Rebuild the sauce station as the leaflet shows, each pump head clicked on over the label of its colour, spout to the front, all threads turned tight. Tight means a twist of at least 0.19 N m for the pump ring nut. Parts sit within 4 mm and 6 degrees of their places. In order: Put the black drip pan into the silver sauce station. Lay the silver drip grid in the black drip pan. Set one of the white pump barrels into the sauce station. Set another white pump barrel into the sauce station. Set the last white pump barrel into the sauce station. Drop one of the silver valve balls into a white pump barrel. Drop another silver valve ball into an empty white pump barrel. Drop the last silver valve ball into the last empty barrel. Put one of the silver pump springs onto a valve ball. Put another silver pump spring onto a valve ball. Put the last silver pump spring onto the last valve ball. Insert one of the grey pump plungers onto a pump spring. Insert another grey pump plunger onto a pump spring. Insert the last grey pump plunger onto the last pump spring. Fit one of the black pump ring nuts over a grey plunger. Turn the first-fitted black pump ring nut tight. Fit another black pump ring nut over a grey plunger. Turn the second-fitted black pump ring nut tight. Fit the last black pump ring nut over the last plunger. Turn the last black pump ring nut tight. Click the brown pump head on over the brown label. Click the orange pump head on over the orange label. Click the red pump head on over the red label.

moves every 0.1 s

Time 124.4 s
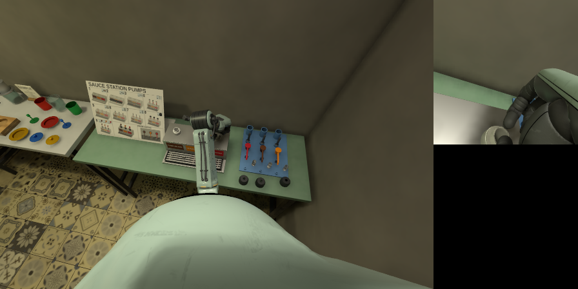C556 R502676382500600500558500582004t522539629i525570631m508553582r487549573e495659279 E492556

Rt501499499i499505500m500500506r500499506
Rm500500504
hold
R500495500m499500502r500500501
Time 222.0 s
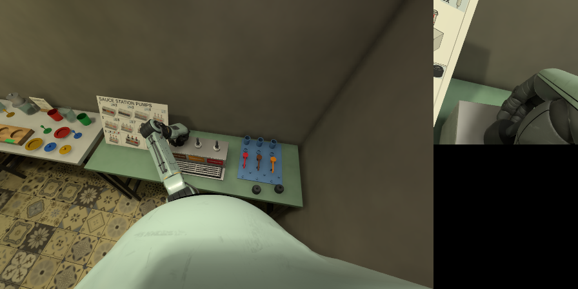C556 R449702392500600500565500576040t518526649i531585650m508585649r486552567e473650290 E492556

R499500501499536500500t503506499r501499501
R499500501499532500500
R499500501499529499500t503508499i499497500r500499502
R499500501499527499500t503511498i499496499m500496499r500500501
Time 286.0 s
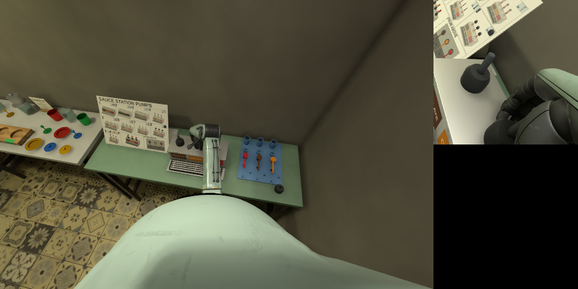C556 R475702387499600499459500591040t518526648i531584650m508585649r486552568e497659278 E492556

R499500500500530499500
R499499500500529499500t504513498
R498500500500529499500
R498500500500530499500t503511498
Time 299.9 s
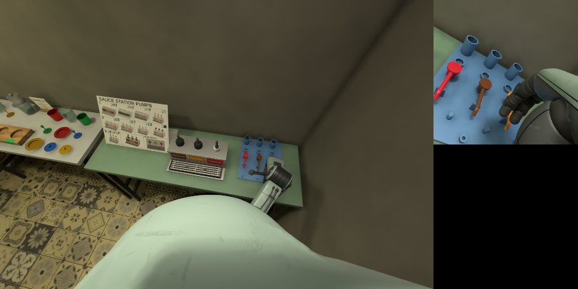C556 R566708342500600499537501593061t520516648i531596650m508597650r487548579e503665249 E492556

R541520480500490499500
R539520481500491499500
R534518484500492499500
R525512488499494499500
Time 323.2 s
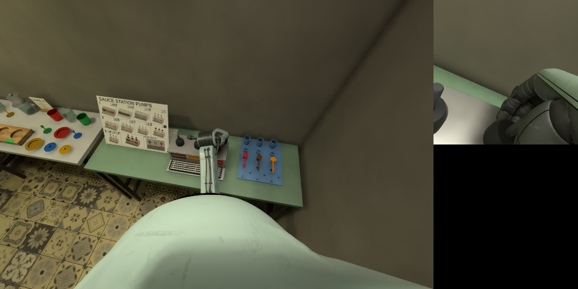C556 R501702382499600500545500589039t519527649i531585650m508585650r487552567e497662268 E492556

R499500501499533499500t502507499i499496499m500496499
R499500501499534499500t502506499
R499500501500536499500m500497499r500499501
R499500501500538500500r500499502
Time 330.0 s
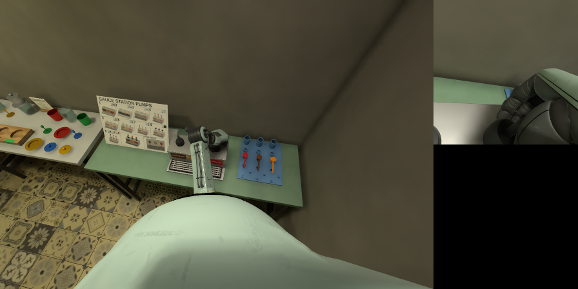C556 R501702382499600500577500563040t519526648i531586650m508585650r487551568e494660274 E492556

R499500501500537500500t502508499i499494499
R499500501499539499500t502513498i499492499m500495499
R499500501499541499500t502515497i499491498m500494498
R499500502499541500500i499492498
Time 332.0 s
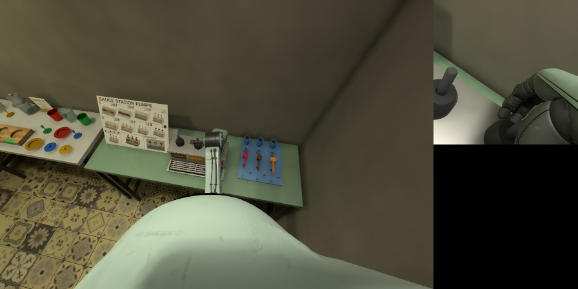C556 R500702382501600500519500598051t519521648i531591650m508591649r487549579e498662267 E492556

R501501500500471501500r500500501
R501500500500470501500
R501500500500470501500
R501500500500469501500
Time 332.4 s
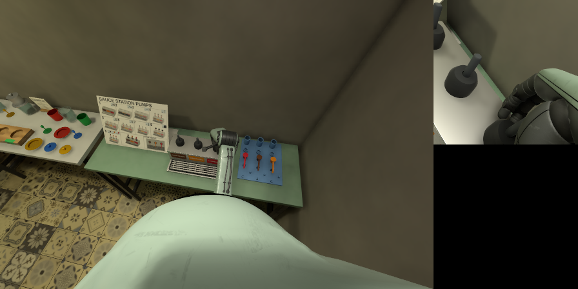C556 R501702382501600501473500596051t519521648i531591650m508591649r487549580e501662269 E492556

R500501500500468501500
R500500501499467501500
R501500500499466501500
R501500500499464501500
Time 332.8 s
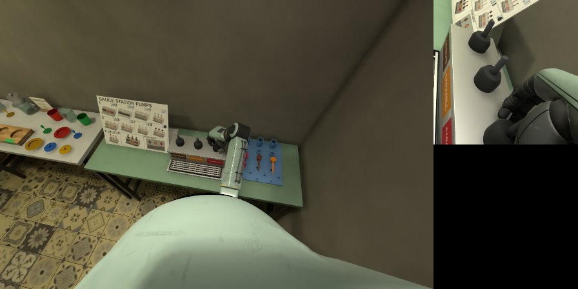C556 R501702382500600501429500570051t519521648i531591650m508591649r487549580e506658279 E492556

R501500500499461500500
R501500501499460500500
R500500501499459500500
R500499500498458500500
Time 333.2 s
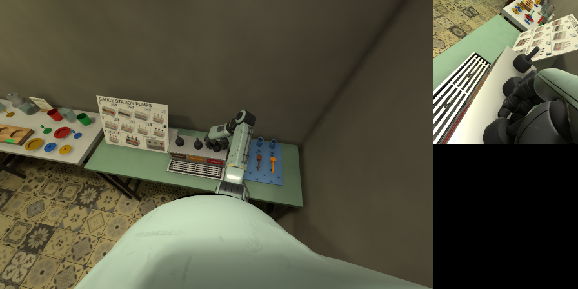C556 R501702382500600501401500516051t519521648i531591650m508591649r487549580e511650296 E492556

R500499500498459500500
R500499500499460500500
R500499500499462500500t501501500i500498499m500499500
R499499500499469500500t501505500i500494499m500496500
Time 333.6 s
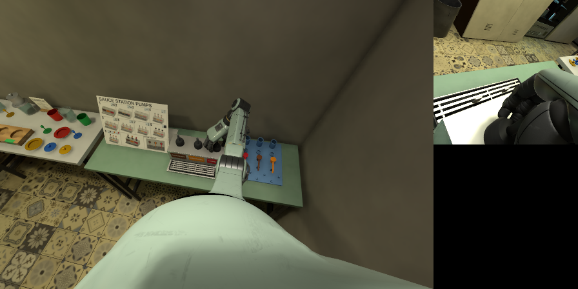C556 R501702382499600501409500458050t519521648i531590650m508591649r487549580e512636314 E492556

R499499500499477499500i500495500
R500499499499486499500i500496500m500496500
Rt500503500i500497500m500496500
R500499500t500501500i500499500m499500500
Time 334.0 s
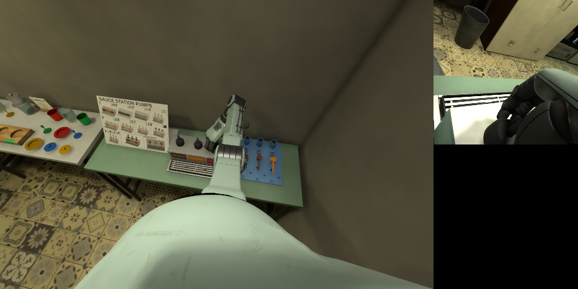C556 R501702382500600500418500443042t520525649i531586650m508587650r487549580e511629320 E492556

Rt500507499i499496499m500497499r500500498
Rt501514497i499493499m500494498r500500496
Rt501517497i499492499m500492498
R500499500500507500500t501520495i499490498m500491497r500500496
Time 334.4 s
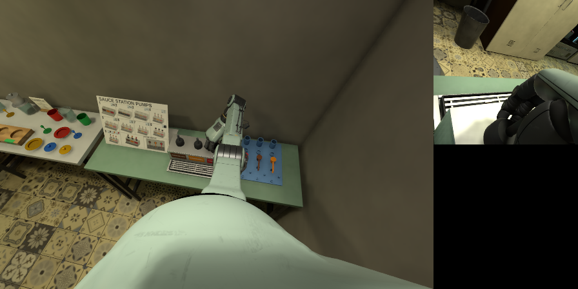C556 R501702382500600500417500444040t520527648i531586650m508586649r487549576e510629321 E492556

R500499500500522500500r500500497
R500500500500534500500i499488497m500489497r500500497
R500500499500538500500t502518496i499489498m499490498r500501497
R500500499501540500500r500501497
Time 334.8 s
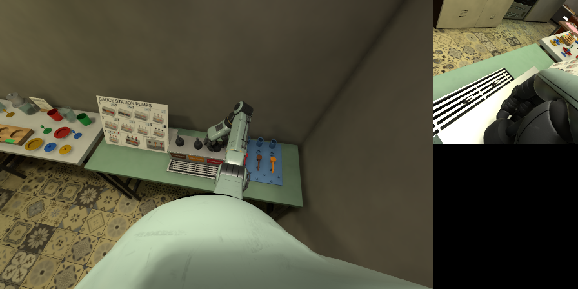C556 R501702382500600499400500492039t519527648i531585650m508586650r487549572e512640309 E492556

R500500499501541500500t502516497i498491498m499491498r500501497
R500500499501541500500t502515497m500492498r500501497
R500500499500541500500t502514497i499492498m500493498r500501497
R500500500500540500500t502513498i499493499m500494498
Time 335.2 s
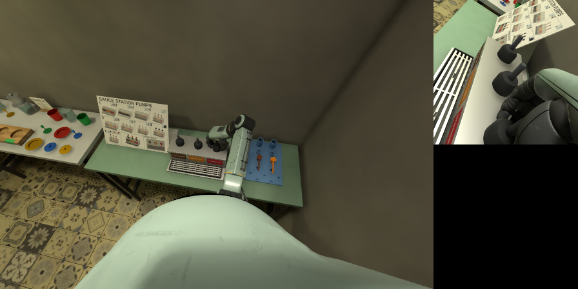C556 R501702382500600499415500553039t519527648i531585650m508585650r487551568e510653290 E492556

R500500500501538500500r500501499
R499500499501536500500
R499500499500535500500t502512498i499494499m500495499
R499500500500533499500t502511498
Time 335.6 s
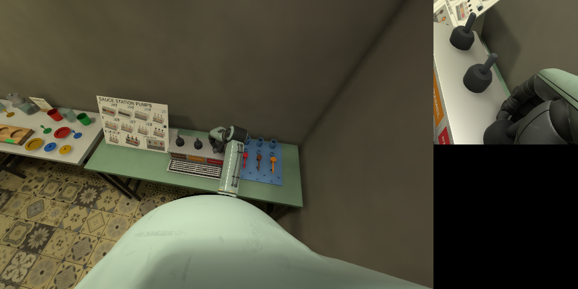C556 R501702382499600500450500586040t519527649i531585650m508586650r487551568e505660275 E492556

R499500500501531499500
R499500499501530499500t502510499i499495499
R499500500500530500500m500495499
R499500500500530500500t502509499
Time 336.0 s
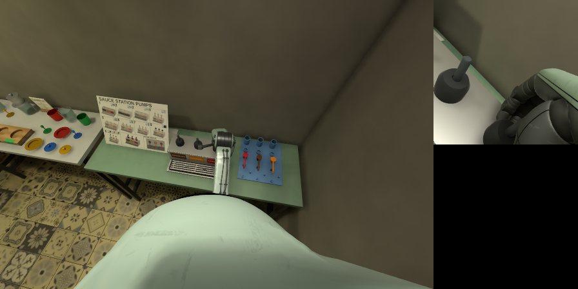C556 R501702382499600500501500600040t519526649i531585650m508586650r487551568e500662268 E492556

R499500500500530499500m500496499
R499500500500530499500t502507499i499496499
R499500500499530499500t502506499m500497499
R499500500499531499500i499497499r500500501
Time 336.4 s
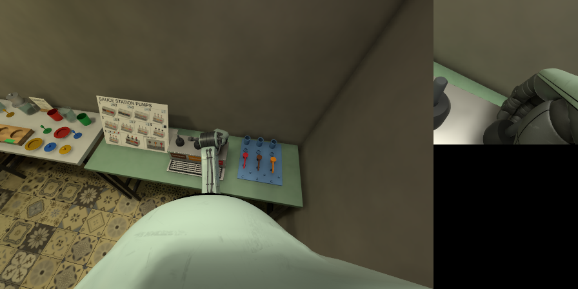C556 R501702382499600500545500589040t519526649i531585650m508586650r487551568e497662268 E492556

R499500500500531499500
R499500500499532500500r500499502
R499500501499535500500t502508498i500495499m500496498r500500501
R499501501499537499500t502510498i500494499m500495498r500500499
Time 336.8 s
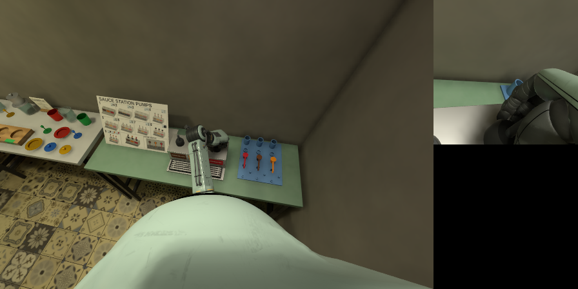C556 R500703382499600501583500555040t518526649i531585650m508586650r487551569e493660276 E492556

R499500500498538499500t503510498m500494498
R500500500498540500500t505512498i499494499m500493498
R500500500499541500500t505513498
R500500500498539499500t504508499i499497499m500496499
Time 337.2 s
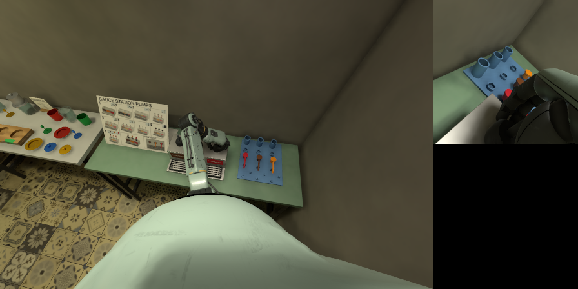C556 R501703382500600502600500499039t516527648i532584650m509586650r487551568e488653291 E492556

R500500499498531500500t502501500i499500500m500499500
R500500498498517500500t502499500i500501500m499500500
R499499498499499500500i500501500
R499499499500482500500t501499500i500501500m499500500
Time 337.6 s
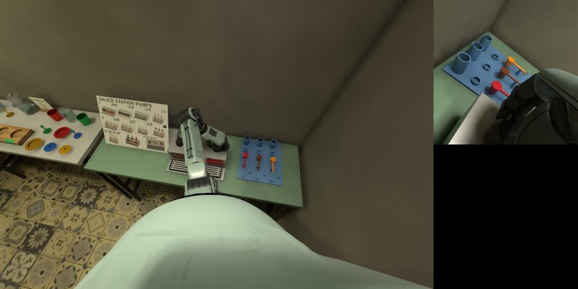C556 R501703382500600500598500481042t517525648i532585650m508588650r487551568e487648299 E492556

R499500499500468500500t500499500i500501500m500501500
R500500499500460500500t500496500i500504500m500504499
R500500499500459500500t500496500i500504500
R500500500500460500500i500504500r500500501
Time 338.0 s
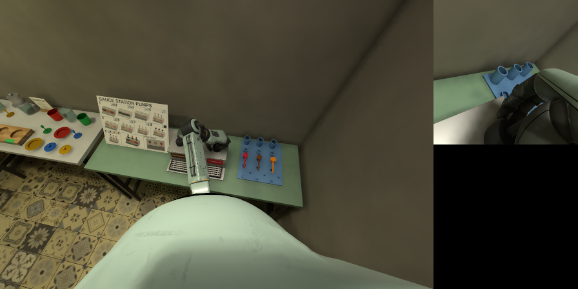C556 R500702382500600499591500542050t518522648i532590650m508591649r487551568e490656284 E492556

R501500500501461500500t501499500i499502500m500500501r500498506
R501500499501463500500t502502500i499498500r500497512
R500500499501469500500t501506500i499495500m500496500
R500500500501477500500t501505500i500495500m500495500
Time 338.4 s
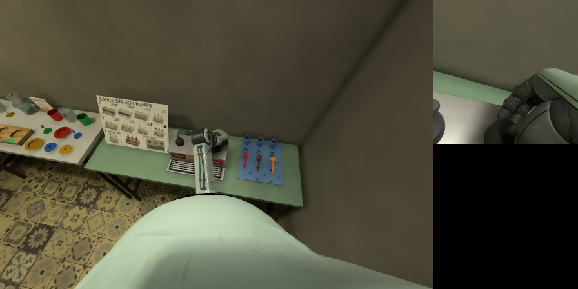C556 R500702382501600500559500581045t519525648i531588650m508589650r487548579e495661272 E492556

R500500500501487500500t500504500i500495500m500494500
Rt500499500i500499500m500495500
Rt500501500i500498500m500499500
R500500500t501511498i499494499m500495498r500501498
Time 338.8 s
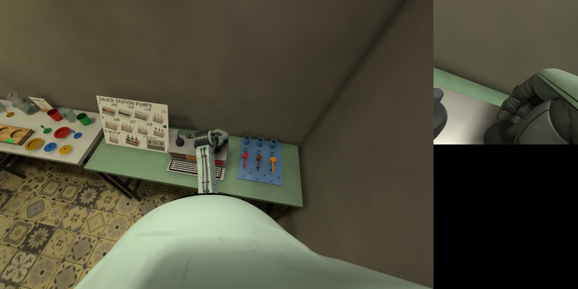C556 R500702382501600500553499585042t519525649i531586650m508586650r487548580e496662269 E492556

R500500500500502501500t502521496i499490498m500491497r500500496
R500500500500513501500t502524494i499488497m500489496
R500500500500526500500r500500496
R500500501500530499500t504524494i498487497m499487496r500500497
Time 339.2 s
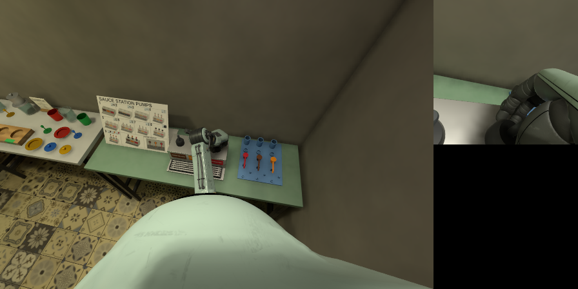C556 R500703382500600501568500573038t514528648i532584650m509587650r487548576e494661273 E492556

R501500500500528499500t509523495r500500497
R502499499499524500500t514524495i497490498m499485496r500501497
R501499499499519500500
R501499499499512500500t516523495m499487496r500501497
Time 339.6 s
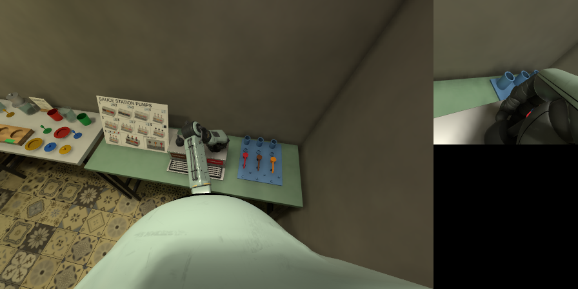C556 R500703382500600500590500544037t511528648i532583650m509586650r487549572e491658280 E492556

Rt517522495m499488496r500501497
R500500499t518520496i497491498r500501497
R500500499500502500500t519520496m499489497r500501498
Rt517519496r500501498
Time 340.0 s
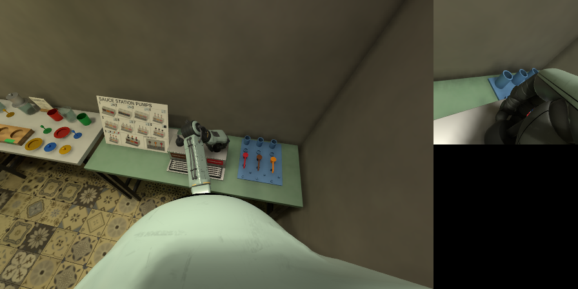C556 R500703382500600500590500543037t513528648i532583650m508586650r487551568e491658281 E492556

Rt512517497i497493498m499491497
Rt505507499i499497499m500496499r499500500
R500499499t499500500i500501500m501500500r500499501
Rt499499500
Rm500501500
